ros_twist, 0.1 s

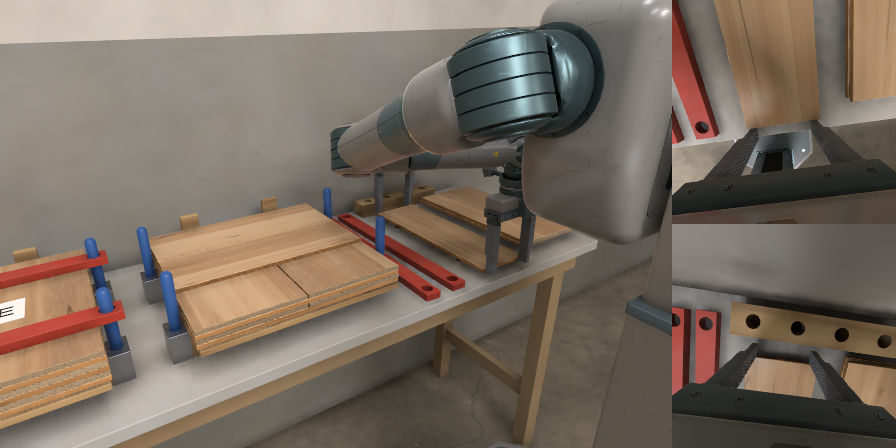R 730 -104 28, 4 0 -100, 2 -100 0, 95. L 307 -112 24, -4 0 -100, 2 -100 0, 96. Base. Camera -312 680 524, 80 -45 -39, -50 -87 -2

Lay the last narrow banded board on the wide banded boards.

right_twist: {linear: {x: 0.003, y: -0.002, z: 0.072}, angular: {x: 0.00, y: 0.00, z: 0.00}}
right_gripper: {position: 0.095}
left_twist: {linear: {x: 0.002, y: -0.002, z: 0.078}, angular: {x: 0.00, y: 0.00, z: 0.00}}
left_gripper: {position: 0.096}
cmd_vel: {linear: {x: 0.000, y: 0.000}, angular: {z: 0.00}}
